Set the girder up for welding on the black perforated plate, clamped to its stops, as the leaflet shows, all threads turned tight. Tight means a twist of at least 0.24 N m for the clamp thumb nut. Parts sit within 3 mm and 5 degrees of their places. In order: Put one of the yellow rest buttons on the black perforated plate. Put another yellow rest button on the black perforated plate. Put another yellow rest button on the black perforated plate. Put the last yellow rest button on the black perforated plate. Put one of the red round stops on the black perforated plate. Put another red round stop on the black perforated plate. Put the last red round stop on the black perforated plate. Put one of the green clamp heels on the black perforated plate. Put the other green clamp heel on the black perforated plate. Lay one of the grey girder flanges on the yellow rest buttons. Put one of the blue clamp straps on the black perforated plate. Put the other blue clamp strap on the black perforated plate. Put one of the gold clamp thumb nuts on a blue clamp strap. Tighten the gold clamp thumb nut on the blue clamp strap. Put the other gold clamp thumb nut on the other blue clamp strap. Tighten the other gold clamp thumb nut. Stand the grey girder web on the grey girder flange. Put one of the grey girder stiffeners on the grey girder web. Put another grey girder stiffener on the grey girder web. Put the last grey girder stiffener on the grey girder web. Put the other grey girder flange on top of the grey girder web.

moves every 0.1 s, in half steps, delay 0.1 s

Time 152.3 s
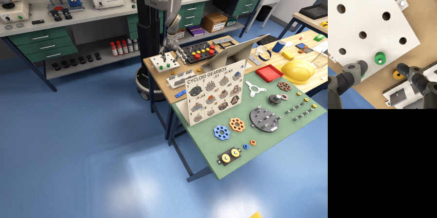C557 R517670474500600500597500478051t500462676i530625657m500536678r470624657e520513519

hold
R500500502500502500500
R500502502t500504500m500496500
R502510502t500505500m500495500
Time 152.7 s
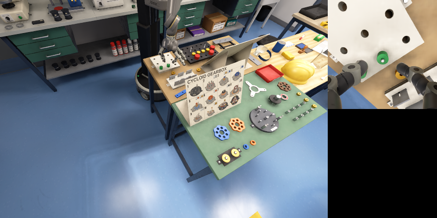C557 R517670473500600500597500477051t500462676i530625657m500536678r470624657e520513519

R502522502m500495500
R500530502t500505500m500495500
R500532500t500501500m500498500
R500526500t500505499i500497502m500493498r500498502
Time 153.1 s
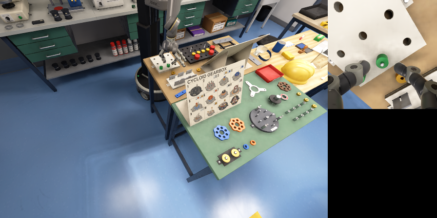C557 R517674474500600500597500477041t500466676i530625657m500531678r470624657e520516516

R500520500t500501500i500499500m500497500r500501500
R500514500t500506499i500497503m500492498r500497503
R500508500t500501500i500502499m500499500r500500499
Ri500502499m500503501
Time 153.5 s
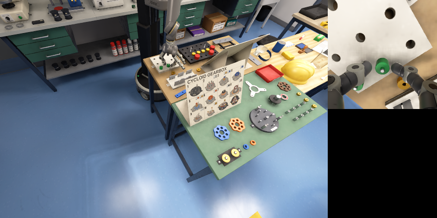C557 R517679474500600500597500477030t500471675i530623658m500524677r470623659e520520513

Rt500499501r500503497
hold
Ri500501499
Rt500504500m500496500
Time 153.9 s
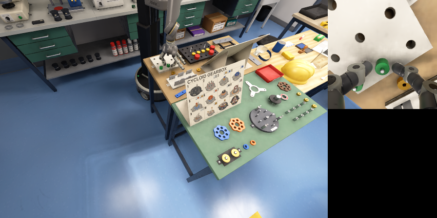C557 R517679474500600500597500477034t500470676i530623658m500528678r470622660e520520513

Rt500505500m500495500r500503497
Rt500505500m500495500
Rt500505500m500495500
Rt500505500m500495500
Rt500501500m500499500
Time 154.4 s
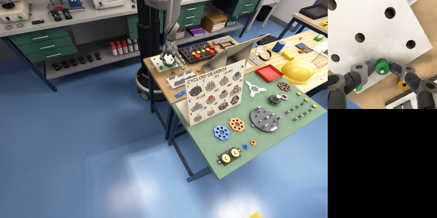C557 R517679474500600500597500477023t500476676i530623658m500522679r470621661e520520513

Rt500504498i500500499m500493497r500503497
Rt500508497i500497503m500486495r500499501
Rt500512496i500493506m500482493r500495504
R500494500t500511496i500492506r500493505
R500486500t500512496i500492506r500492506
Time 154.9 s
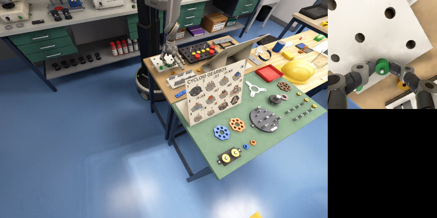C557 R517679474500600500597500477020t500477676i530616664m500520678r470615665e520519513

R500474500i500493505r500492505
R503464504i500493505r500492505
R513446514
R528434527500496500500i500497502m500482493r500493504
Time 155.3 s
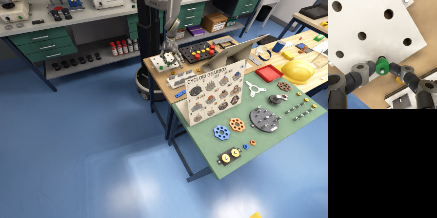C557 R518671475500600500597500477020t500477676i530608671m500520678r470606671e520513519

R550440549500492500500i500500499r500494503
R571454570500492500500
R581470580500490502500i500498501r500496502
R584480583500488502500i500493504r500496502e554474559
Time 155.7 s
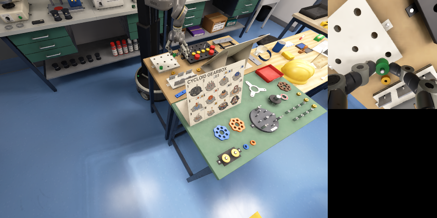C557 R532660488500600499599500483020t500477676i530606671m500520678r470600674e527502532

R584490585502488500500e552480555
R586494583502490500500e547486552
R584498583502490500500i500497501r500498501e547490550
R586498585500488500500e547494552
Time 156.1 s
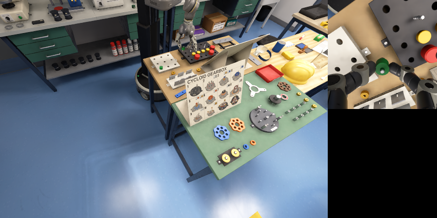C557 R551659507500600500600500492020t500477676i530599675m500520678r470596676e539499544

R584500585500488500500i500497501e545496552
R584500585502488500500i500496501r500499500e545498552
R584502583502488500500
R584504583502488500500
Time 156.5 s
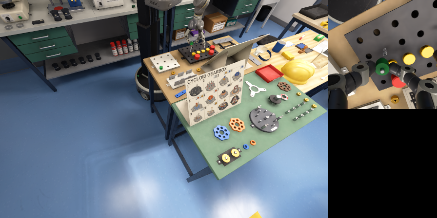C557 R567659523499600500600501500020t500477676i530595676m500520678r470595676e547498554

R586510583500490498500
R583516581500490498500
R579526578502490500500
R571538570502490500500
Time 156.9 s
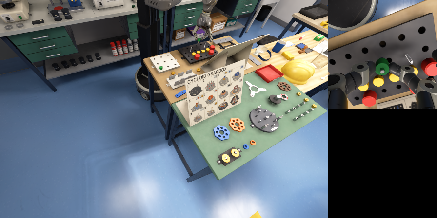C557 R586662541500600500600500508020t500477676i530594676m500520678r470595676e557501566

R548542548
R523540524500496498500
R505524507
R502506500
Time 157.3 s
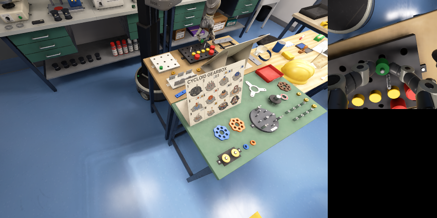C557 R595671551499600500599501512020t500477676i530594676m500520678r470595676e568509570

hold
hold
hold
hold
hold
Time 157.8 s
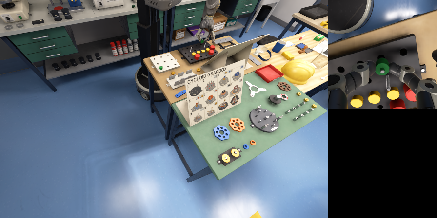C557 R595671550500600500599500512020t500477676i530594676m500520678r470595676e568509569

R498498498
hold
hold
hold
R500504502
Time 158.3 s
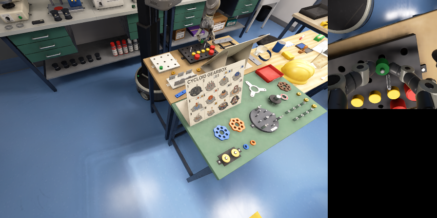C557 R594671550500600500599500512020t500477676i530594676m500520678r470595676e568508569

R499508504
R498514502
R498516500
R500518500
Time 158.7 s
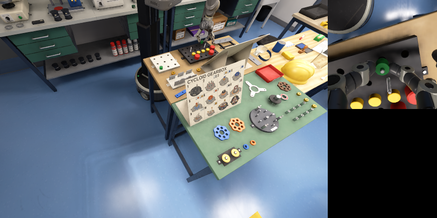C557 R594674551500600500599500512020t500477676i530594676m500520678r470595676e570511568

R500518500
R500514500
R500508500
hold
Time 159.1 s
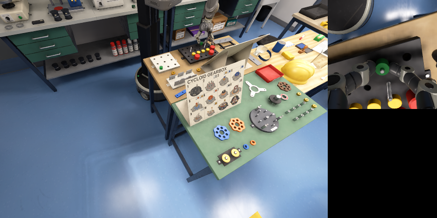C557 R594677551500600500599500512020t500477676i530594676m500520678r470595676e571513567

hold
R500502500t500509497m500487495
Rt500503499m500495499
Rt500499500m500501500
Rt500498500m500502500
Rt500497500m500503500
Rt500496500m500504500
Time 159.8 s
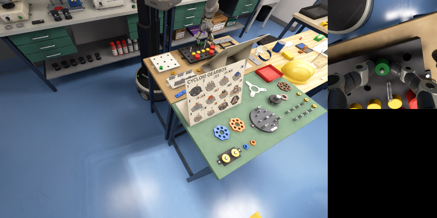C557 R594677551500600500599500512024t500475676i530594676m500523678r470595676e572513567

Rt500495500i500514493m500505500r500514492
Ri500517491r500517491
Ri500520488r500517490
Ri500514490r500515490
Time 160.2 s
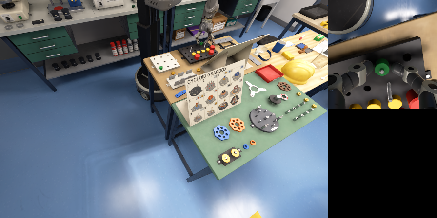C557 R594677551500600500599500512034t500470676i530608669m500527678r470609669e572513567

Ri500511492r500513490
R500498500i500508494
R500496500r500505496
R498490500i500503497
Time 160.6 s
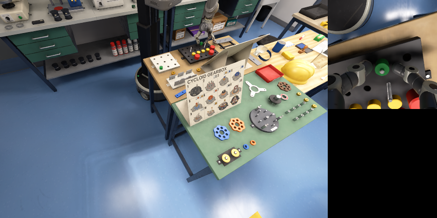C557 R594677551500600500599500512035t500470676i530621660m500528678r470622659e572513567

R498482500i500502498
R500472500
R497466494
R477462478500498500500
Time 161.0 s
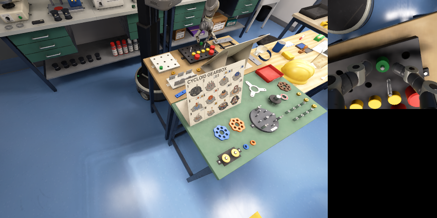C557 R594672551500600500599500512035t500470676i530624657m500528678r470625657e568508569

R455460458500494500500
R430468434500492500500e447470459
R413480419500492502500e444478444
R408488414500492502500e442486432
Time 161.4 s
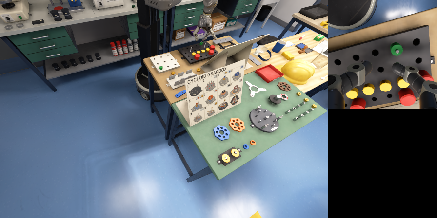C557 R582665540500600500599500517035t500470676i530624657m500528678r470625657e556502560

R405494413500490500500e439490430
R403498413500490500500
R405498413500490502500
R408498414500490502500
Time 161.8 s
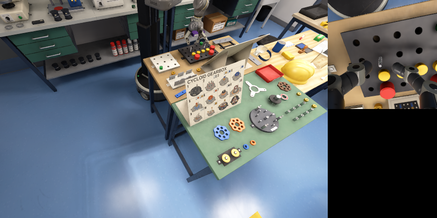C557 R564664523501600500597499523035t500470676i530624657m500528678r470625657e545501548

R407500412500490500500
R405500413498492500500
R406500415498492502500
R408500414500490502500
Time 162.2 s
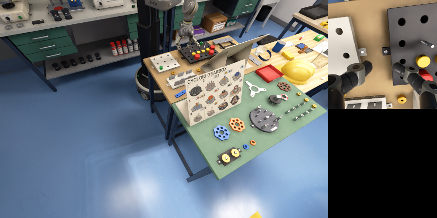C557 R541663501500600500595500532035t500470676i530624657m500528678r470625657e526502533

R407502412500490500500
R405504413498490500500e437520461
R406506415498490500500e444522462
R408510416498492500500e441530461
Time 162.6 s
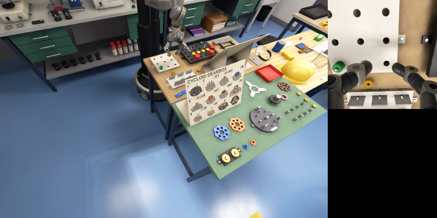C557 R520664482500600500592500540035t500470676i530624657m500528678r470625657e511506523

R413516419498492500500
R435524441500494500500
R462528465500496500500
R485518485498498502500
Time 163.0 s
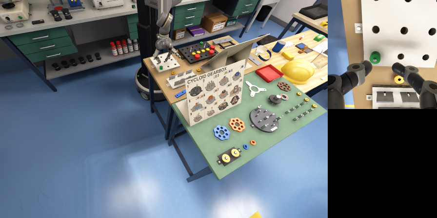C557 R504668467501600501590499545035t500470676i530624657m500528678r470625657e501514515

hold
R500498500
hold
R500502500
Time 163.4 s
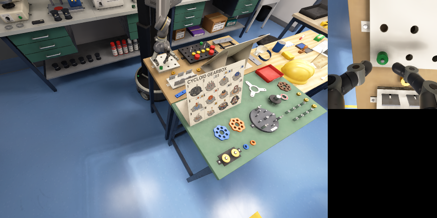C557 R502670466500600500589500545035t500470676i530624657m500528678r470625657e501515515

R502512502
R502522502
R500528500
R500532500
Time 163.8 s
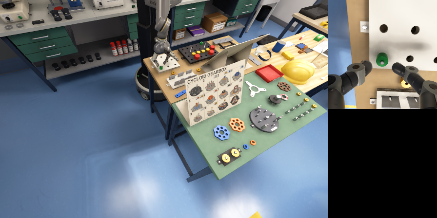C557 R502673466500600500589500545035t500470676i530624657m500528678r470625657e501518513

R500528500
R500522502
R500512500
R500508500
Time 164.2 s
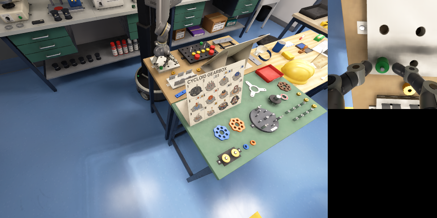C557 R502679466500600500589500545035t500470676i530624657m500528678r470625657e501521510

hold
hold
hold
Rt500504500m500496500
Rt500505500m500495500
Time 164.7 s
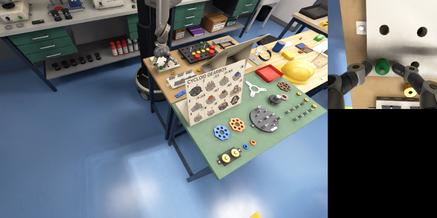C557 R502680466500600500589500545035t500470676i530624657m500528678r470625657e501521510

Rt500505500m500495500
Rt500505500m500495500
Rt500505500m500495500
Rt500502500m500499500
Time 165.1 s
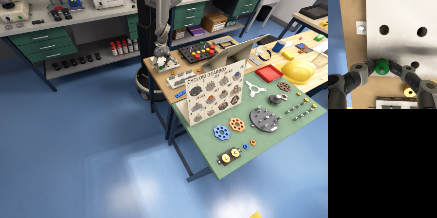C557 R502679466500600500589500545023t500476676i530624657m500522679r470625657e501521510

Rt500503499i500499502m500494498r500499501
Rt500508497i500495504m500487495r500496504
Rt500511496i500493506m500482493r500492507
R500492500i500492506r500491507
R500484500t500511496i500492506m500482494r500492506
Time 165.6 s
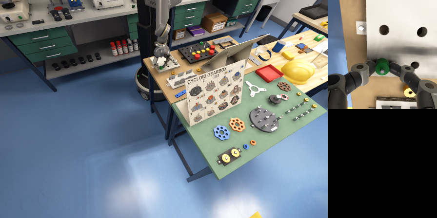C557 R502679466500600500589500545021t500477676i530618662m500521678r470617663e501521510

R500474500i500492506r500492506
R503466504i500492505r500492505
R516454519i500492505r500492505
R534450540i500492505
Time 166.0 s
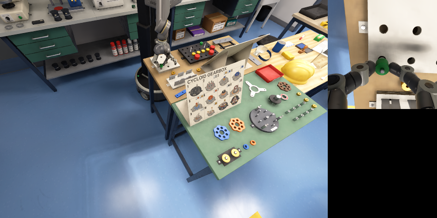C557 R504672468500600500589500545020t500477676i530608669m500520678r470607670e502515515

R557460564i500492505m500483493r500494504
R571474582500500500500i500492504r500494503
R577484589i500493504r500496502
R579490592i500494503
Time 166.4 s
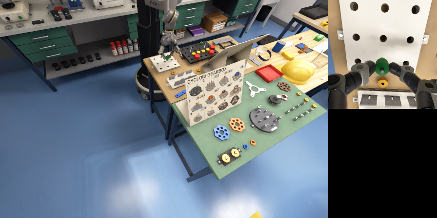C557 R518665484500600499589501545020t500477676i530598675m500520678r470600674e511505524

R579494592r500497501
R579498590
R579500590
R579502590r500497501
